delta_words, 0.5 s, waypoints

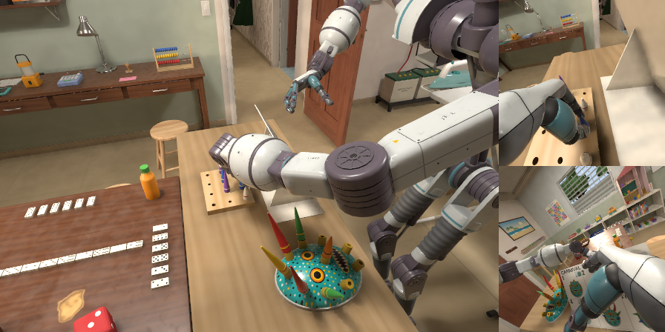R 207 465 997, 18 42 -89, -98 0 -20, 119, tips 21 -14 152, 30 130 154, 6 130 154. L -63 709 876, 31 95 7, 50 -10 -86, 5, tips 22 -41 153, 23 -77 155, 9 -54 93. Base. Camera 1541, -2 60 80, 100 4 0

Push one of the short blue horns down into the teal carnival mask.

R right 0t500500500i500500500m500500500 L right 0 close 5t501486496i502513496m500501496 B500500500
